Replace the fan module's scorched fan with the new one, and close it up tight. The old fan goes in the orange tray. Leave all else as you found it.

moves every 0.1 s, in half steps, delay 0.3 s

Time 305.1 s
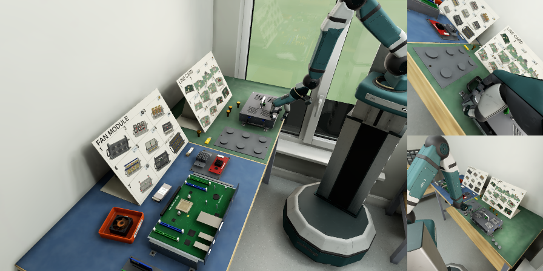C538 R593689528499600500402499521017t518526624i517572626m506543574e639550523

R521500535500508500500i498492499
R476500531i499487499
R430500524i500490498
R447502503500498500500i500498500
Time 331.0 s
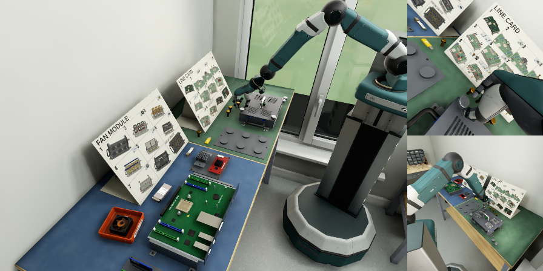C538 R548690555501600500405501530019t512521624i515567625m506544574e629568533

R516500486500498500500t506503500i500501500
Rt502501500
R502500501500500500500t500499500
Rt499499500
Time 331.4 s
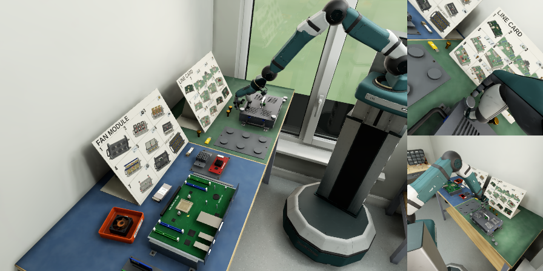C538 R551689550500600500404500528018t515524624i515570625m506544574e630565531

R503500495
R519500476500496500500
R532500462500494500500
R519500483500498500500
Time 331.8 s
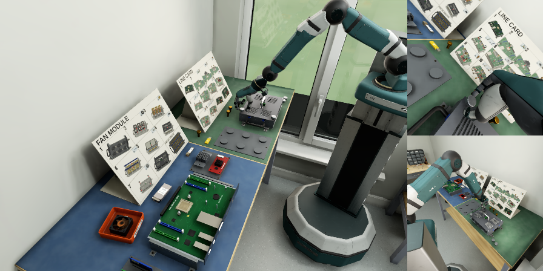C538 R552689550500600500404500528019t516523624i515570625m506544574e630565531

R504502511500502500500i501493499
R500502527500506500500i501491499
R509500531498506499500i500491499
R522500528499506497500i499490499
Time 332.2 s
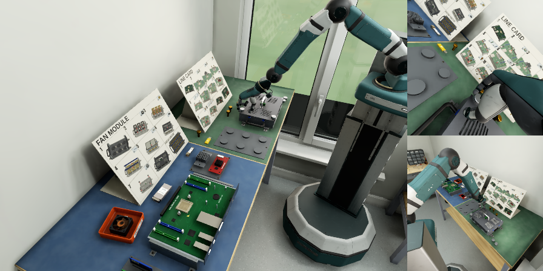C538 R555689546500600501404500527022t515523624i516576626m506544574e631563529

R524502525500506500500i499488498
R478502527500504500500i501486498
R430500526i501489498
R446502507501498498500i500501500
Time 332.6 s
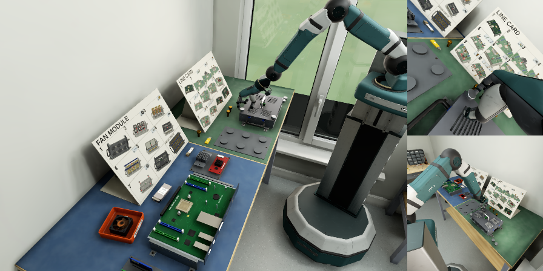C538 R557689552500600500405500531021t515523624i514573626m506544574e632563532

R487500485500496500500i500505501
R502496472501496503500t503503500i500506501
R497498470500496500500t506504500
R482500473500496500500t508505500
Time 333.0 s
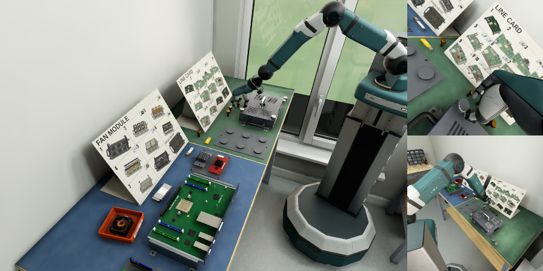C538 R548689554501600500405501530019t511521624i515566625m506544574e629568532

R480500477500496500500t509509500
R523498476t508513499
R570498476t504513498
R556498494501502503500t499503499
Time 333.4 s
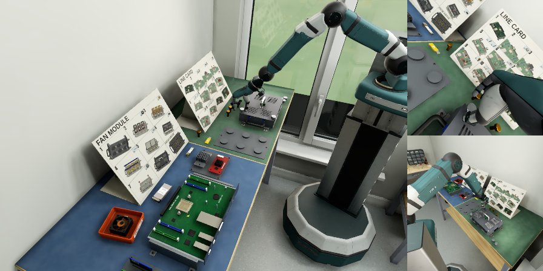C538 R546689548501600500404501526026t516516625i516570625m506544574e628568530

R514500516500504500500t497498500
R499502529t497496501
R508502535500506500500t498497501i498496500
R524502534500508500500
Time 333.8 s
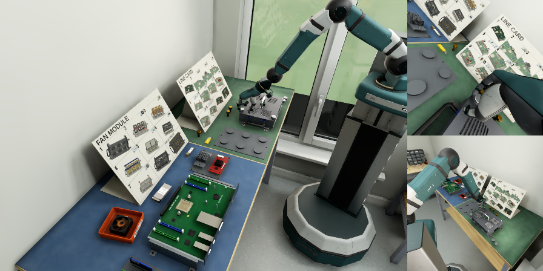C538 R555689546500600500404500527017t517526624i517573626m506544574e631563529

R524502529i498491499
R474502525i500488499
R428500525i500492499
R446502507i501500500
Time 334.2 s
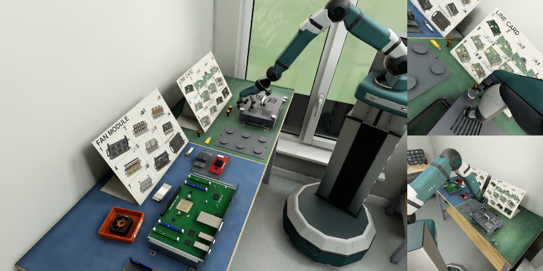C538 R557689553500600500405500531020t516523625i514573626m506544574e632563532

R487500485500498500500i500503500
R502496472501496503500
R495498469500494500500i500502500
R482498473500496500500t508503500
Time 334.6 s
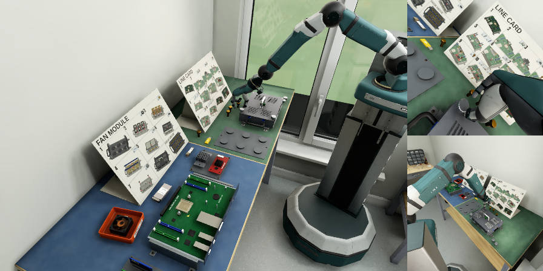C538 R548689554501600500405501530019t511522625i515568625m506544574e629568532

R480498477499496502500t510508499
R526498475t509513499
R570500476t505513498
R555498496500502500500t500503500
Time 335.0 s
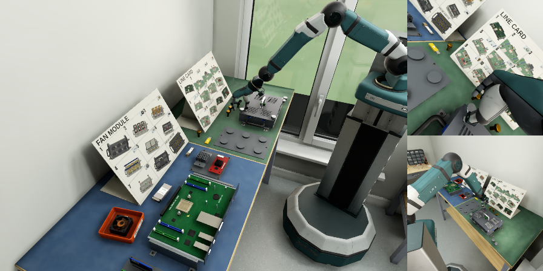C538 R546689548500600500404500526027t515515625i515570625m506544574e628568530

R514500518500504500500t497498500
R499502529
R508500535500506500500t497498500i498496499
R524500534498508499500i498494499
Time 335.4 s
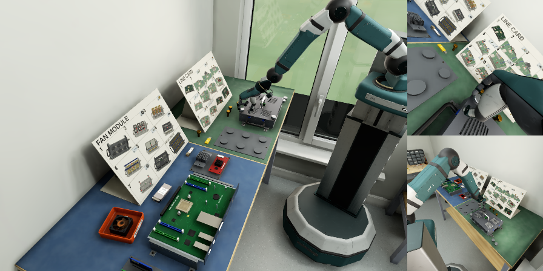C538 R555689546500600500404499527018t518526624i517573626m506544574e631563529

R522500528i499490499
R474502525i501489499
R428500525i501492499
R446502507500498500500i501500500
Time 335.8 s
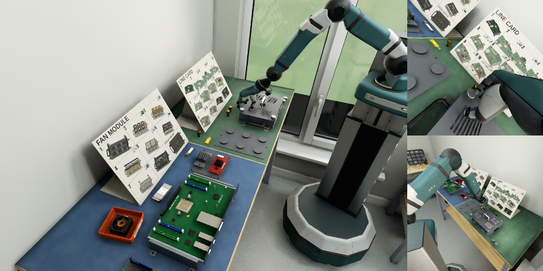C538 R557689553500600500405500531020t515524624i514573626m506544574e632563532

R488500483500496500500i500503500
R502496472t503502500
R494498471500496500500
R480500472500494500500t509503500
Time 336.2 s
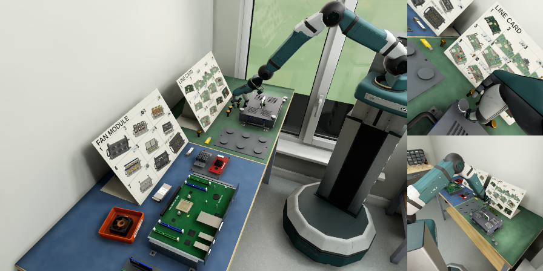C538 R548689554501600500404501530019t510522624i516568625m506544574e629568532

R482500473t513507500
R526498470499498502500t516512500
R567498472t513516499
R555500498500502500500t501505500
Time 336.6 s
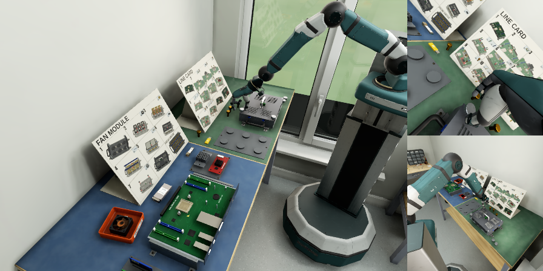C538 R547689549501600500403501526029t510513624i515570625m506544574e628568530

R516500521500504500500t496499500
R499502530500506500500t495497500
R506500538500506500500t496497500
R521500544500508500500i496503501
